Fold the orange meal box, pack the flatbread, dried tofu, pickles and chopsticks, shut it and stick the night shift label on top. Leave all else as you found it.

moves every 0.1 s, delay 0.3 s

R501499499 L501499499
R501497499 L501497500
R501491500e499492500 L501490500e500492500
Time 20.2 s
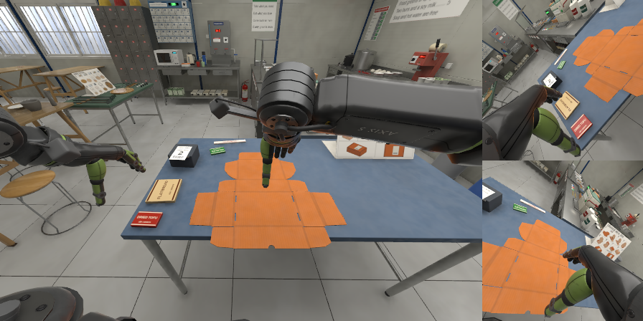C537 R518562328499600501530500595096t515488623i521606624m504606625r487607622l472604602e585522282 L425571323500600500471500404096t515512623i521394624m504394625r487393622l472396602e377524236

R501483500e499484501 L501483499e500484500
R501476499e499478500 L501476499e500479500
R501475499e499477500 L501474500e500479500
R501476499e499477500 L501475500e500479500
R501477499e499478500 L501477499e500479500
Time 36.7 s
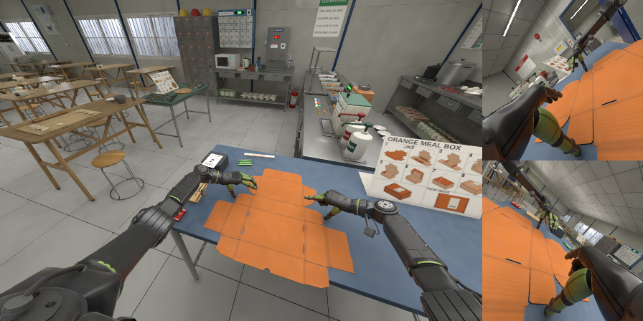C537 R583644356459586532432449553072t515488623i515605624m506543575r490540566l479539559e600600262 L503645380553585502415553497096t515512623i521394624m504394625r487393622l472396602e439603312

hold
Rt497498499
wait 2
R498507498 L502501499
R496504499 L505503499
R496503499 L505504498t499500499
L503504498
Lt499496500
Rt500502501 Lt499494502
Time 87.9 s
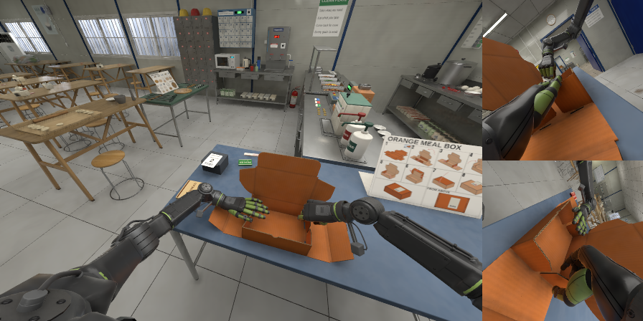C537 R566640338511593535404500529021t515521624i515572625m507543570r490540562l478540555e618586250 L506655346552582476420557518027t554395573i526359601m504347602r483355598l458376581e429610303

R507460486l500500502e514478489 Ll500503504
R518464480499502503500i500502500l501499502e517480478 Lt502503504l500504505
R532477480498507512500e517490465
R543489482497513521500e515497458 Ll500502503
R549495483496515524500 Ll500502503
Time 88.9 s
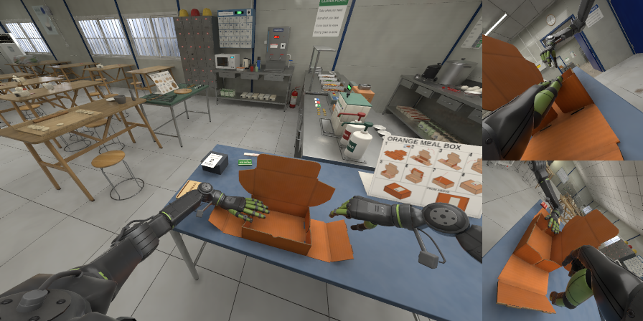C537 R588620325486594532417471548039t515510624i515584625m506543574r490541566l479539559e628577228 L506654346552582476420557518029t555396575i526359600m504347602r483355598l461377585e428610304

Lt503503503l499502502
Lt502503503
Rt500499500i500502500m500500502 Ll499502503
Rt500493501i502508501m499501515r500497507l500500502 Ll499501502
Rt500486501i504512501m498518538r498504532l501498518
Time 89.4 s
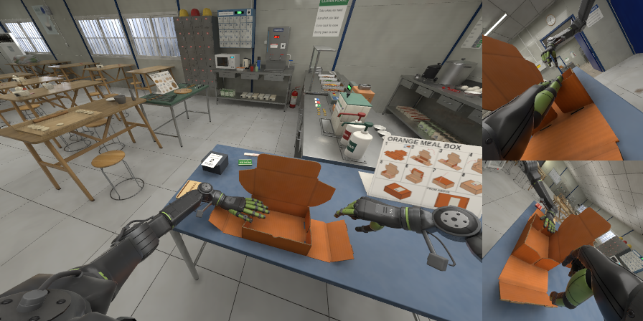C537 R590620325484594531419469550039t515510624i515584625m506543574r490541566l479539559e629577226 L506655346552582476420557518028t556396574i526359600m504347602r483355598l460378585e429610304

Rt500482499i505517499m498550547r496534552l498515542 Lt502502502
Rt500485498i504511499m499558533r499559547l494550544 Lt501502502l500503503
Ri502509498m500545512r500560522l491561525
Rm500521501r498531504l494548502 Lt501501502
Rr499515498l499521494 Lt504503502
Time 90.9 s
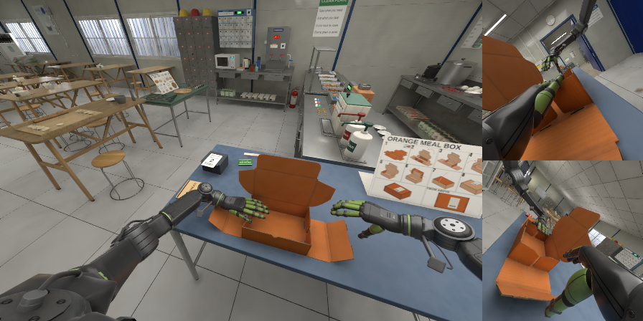C537 R593627327462587532429450550096t515488623i521606624m504606626r487607622l472604602e625585229 L506655346552582476420557519029t557397574i526359600m504347602r483355598l460377585e429610304

R496525498507500510500 Li501500500
R497517499505500506500
R498507500502500502500 Lt501502503i500500499
hold
Li500500499
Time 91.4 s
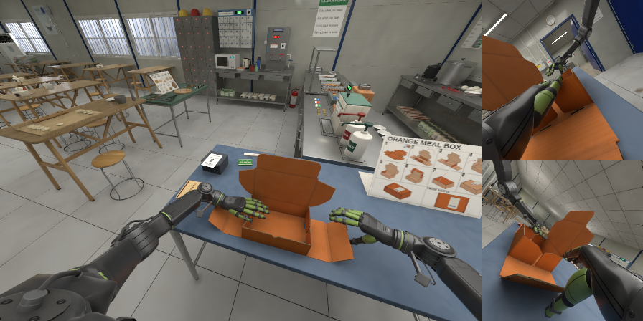C537 R593639328446574540441433544096t515488623i521606624m504606626r487607622l472604602e618598232 L506655346552582476420557519028t555396574i527360601m504347602r483355598l460377585e428610304

R498499500500500500500 Lt502503503i500495494
R490500502502500502500e492510501
R478502505504500505500e483521501
R473502506504500506500e481523502 Lt501502503l499502502
R475500505503500504500e485517501
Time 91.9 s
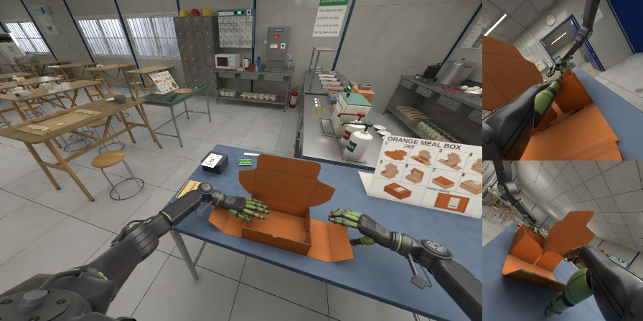C537 R592640328445573541442431543096t515488623i521606624m504606626r487607622l472604602e617600232 L506655346552582476420557519027t554396574i526361602m504347602r483355598l460377585e429610304

R482494503502500503500t501500500e493508500 Li501500500l499502503
R490486502502500503500 Lt500502502
R493479502502500502500t501500500 Ll499502503
R491474502502500502500 Lt499501502i500500499
R486472503502500502500 Lt501501502l499504504
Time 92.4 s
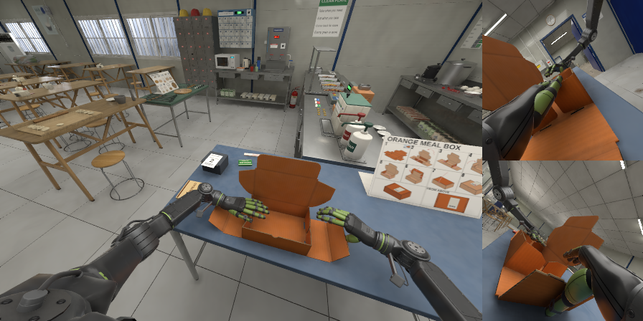C537 R581639331439565545448424539096t515487623i521606624m504606626r487607622l472604602e610609232 L506655346552582476420557519028t554396575i526360601m504347602r483355598l460377585e429610304

R481471505501500502500t501504501 Lt500501502l499503503
R476473506501500502500t502505502 Lt498500502i500495494l499504504
R471476507502500502500t502506502e501499503 Lt497500502l499501502
R468481508502500503500t502506502e498501506 Lt497500502
R467487509 Lt498501502
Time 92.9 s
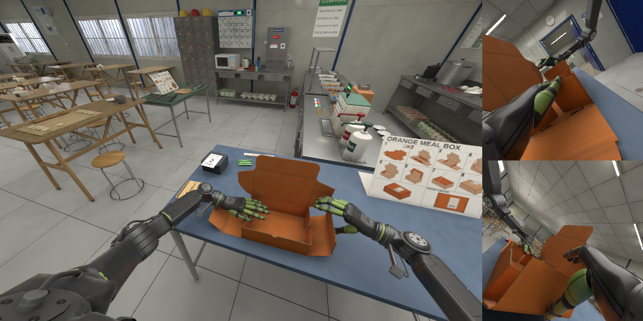C537 R574625333437562547450422537096t514485622i521606624m504606626r487607622l472604602e611607231 L506655346552582477420557519026t553395574i526362604m504347602r483355598l460378586e428610304

R484494504t502504501
R510501497500500500500
R531511492499500499500 Lt498500502l500503503
R540521489499500499500t500504502i500498501m500498500r500497500l500498501
R539516489499500497500t499516501i500488501m500488499r500488500l500491505e508493494
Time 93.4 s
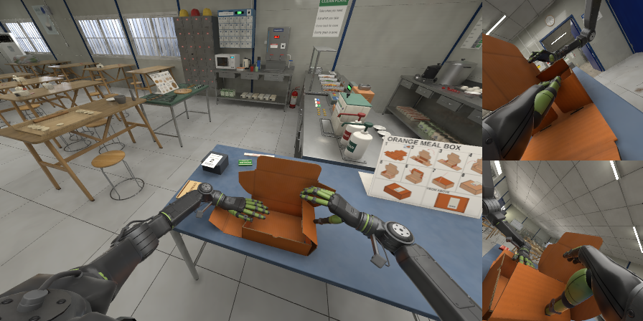C537 R563618336436560548452420535096t516490623i521606624m504606626r487607622l472604602e611607233 L506655346553582477420557520027t551395574i526360601m504347602r483355598l460376585e429610303

R534502490498499494500t499514500l500492504 Lt500502502l499501501
R531492492498498493500i500488500m500489500r500489500l500493503
R530491491498497493500t499509500i500489500m500487501r500489500l501489503 Lt501502502
R529497491497498494500t500513500i500488500m500488500r500489500l500487502 Lt501502503
R527506492497500495500t500508500i500488500m500488500r500489500l500489500
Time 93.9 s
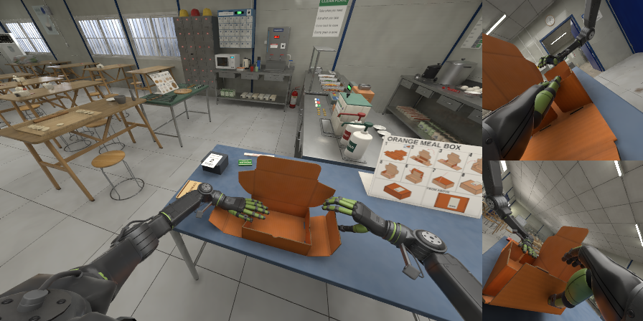C537 R582623330439565546446424537075t515505625i521594625m504595625r488596622l472595607e615604230 L506655346553582477420557519026t551394574i526360601m504347602r483355598l460377585e429610303

R525512493497500496500t500504500i500490500m500490500r500488500 Lt499501503
R525513493498500496500t500502500i500495500m500495500r500495500l499499499
R514517496i500497500m500496500r500495500l499499500e500498504 Lt499502503
R501524499t500499500m500499500 Lt498501503
R493528502t500507499i500494499m500496499 Lt498501503
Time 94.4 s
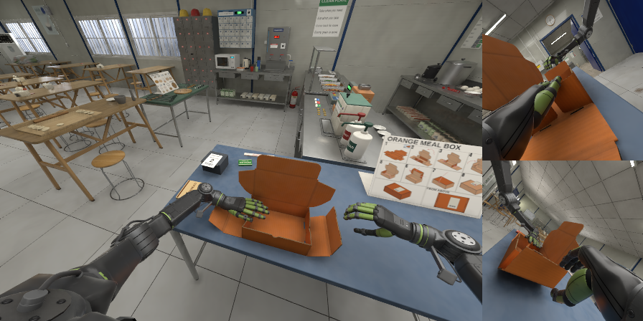C537 R598626325445573541439431540047t515516625i521577625m504578626r488578622l473579609e618598229 L506655346552582477420557519027t552395574i526360601m504347602r483355598l460377585e429610304

R490529502500500501500t500501500i500499500m500499500 Lt497501503
R482519505502500503500t500501500 Lt498501503
R471508508505500506500
R469498509505500508500
R475492507505500509500 Lt500502502l500502502
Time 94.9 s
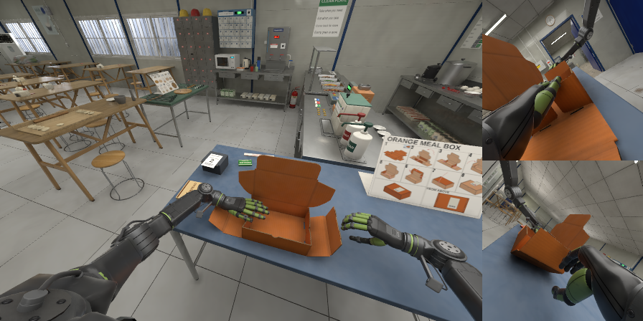C537 R597640325445572541439431539039t515520624i520573625m504574625r488576622l472578609e615602233 L506655346553582477420557519027t551395574i526360601m504347602r483355598l460377585e429610304

R479489506504499508500
R479489506504499508500i501501500
R477490506504500507500
R475493506502500506500 Ll500502502
R474494507502500505500i500502500 Ll500502503
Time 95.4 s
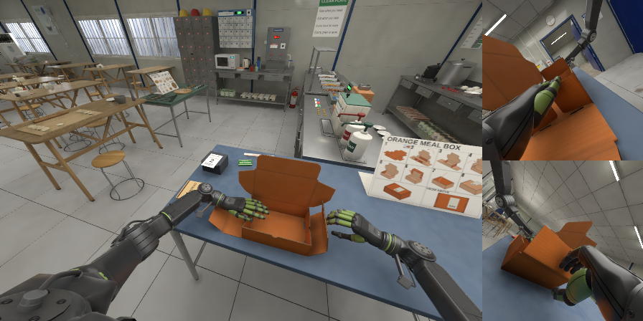C537 R583637330434559547450420532041t515519624i520574625m504575625r488576622l472578609e609609234 L506655346552582476420557519027t551395574i526360601m504347602r483355598l460378585e429610304

R474495507502500504500
R478497506500499500500
R483499505498497496500 Ll499502502
R487500505497496493500
R487501505496495492500
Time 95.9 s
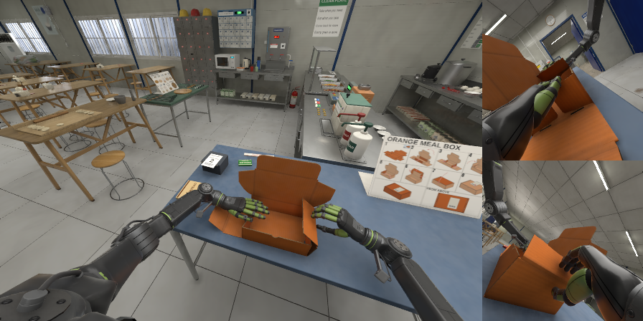C537 R570634334429551549458414529042t515518624i521576625m504575625r488576622l472578609e603614236 L506655346553582477420557519027t551395574i526360601m504347602r483355598l461377585e429610304

R490501504497496490500t500501500i500499500 L498507497
R493502503498496488500 L498505497
R494503502498495487500i500499500 L498504497
R494503502499495487500 L498502498l499501502
R495503502499496487500t501502500 L498500498
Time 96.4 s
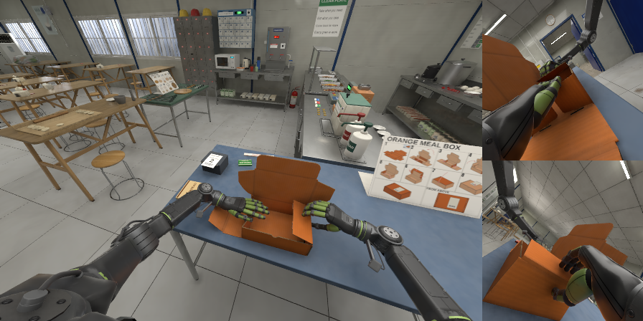C537 R565634336434564541443423530043t515518624i521576625m504575625r488576622l472578609e604611240 L506655346552582476420557519027t551395574i526359601m504347602r483355598l460377585e429610304

R495503502498496487500r500497500l501497500 L498499498
R495504502499497486500t501508499i500496500m500498500r500494500l501494500 Lt501500501l500503504
R495505502500498485500t500508499 L499501498t501500500l501504504
R496506502501500485500 Lt499499500l501501500
R497506501501500486500i500496499m500498499r500498500l500498500 Lt497499499l500499498
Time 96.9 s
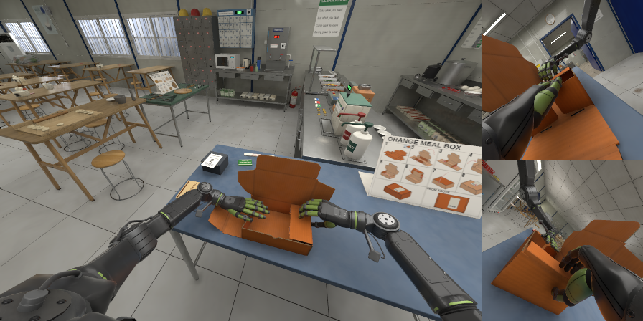C537 R563636337449579533424440527042t515518624i521575625m504575625r488574622l472576609e608606243 L506654346552582476419556519029t552396576i526359601m504347602r483355598l459378586e428610303

R497506501501500486500i500496499m500498499r500498500l500497500 Lt498499499l500498498
R496507501501500485500t500504500m500498500 Lt498499500
R497508501501502484500e507489504 Lt499500500l501499500
R499509501502505483500m500499500r500499500 Lt499500500
R499509501503506482500t500505499i500497500m500498500l500499500 Ll501499499
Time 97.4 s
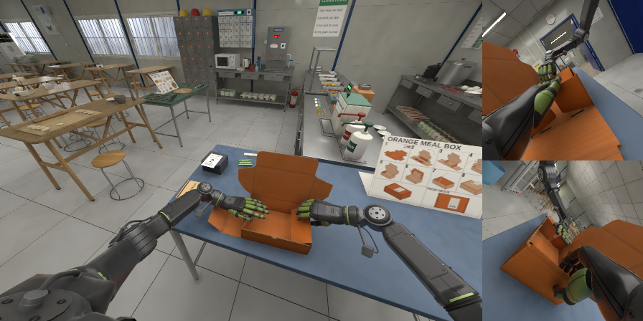C537 R563639338473590534411463526034t515523624i521571625m504572625r488568622l473570609e611601245 L506654345552582476419556518027t551395575i526359601m504347602r483355598l460378586e428610303

R500509500503506482500t500505499i500495500m500498500r500498500l500498500 Ll500501500
R500507500504506486500t500506499i500495500m500498500
R502506501506505490500t500506499i500494499m500497499r500498500l500498500 Ll500501501
R503507502506505492500t500507499i500494499
R504508501505505493500t501508498i500493498m500496499r500498500
